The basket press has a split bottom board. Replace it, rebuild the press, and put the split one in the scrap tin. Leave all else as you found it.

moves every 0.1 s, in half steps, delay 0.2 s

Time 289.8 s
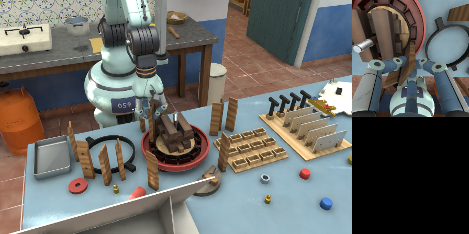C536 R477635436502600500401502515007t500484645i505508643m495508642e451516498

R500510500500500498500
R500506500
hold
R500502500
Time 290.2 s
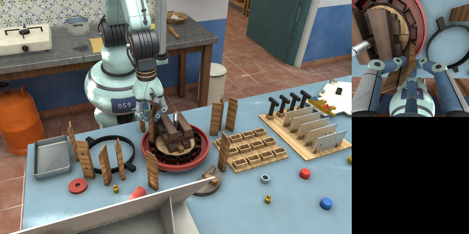C536 R477637436503600500401503515007t500484645i505508643m495508642e451517497

hold
R500500500
hold
R500502500
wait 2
Rt500523487i478484481m521484482
Rt500507497i493495496m507495496
Rt500499500i501501500m499501500
Rt500497500i503502500m497502500
Rt500495500i506503500m494503500
Rt500493500i510503502m490503502
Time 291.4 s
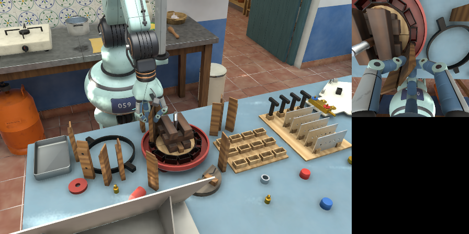C536 R477638436503600500401503515009t500483646i506508643m494508643e451517496

Rt500493501i511502503m489502503
R500498500t500498501i509502503m491502503
R500492500i506501502m494501502
R500470500t500501500
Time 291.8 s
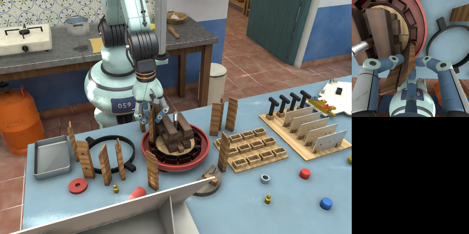C536 R477638436503600500401503515025t500476646i515511645m486511644e451517496

R500444502500498500500i503500501m497500501
R498422507500492500500i502500500
R490420519500482500500
R472450559500466500500
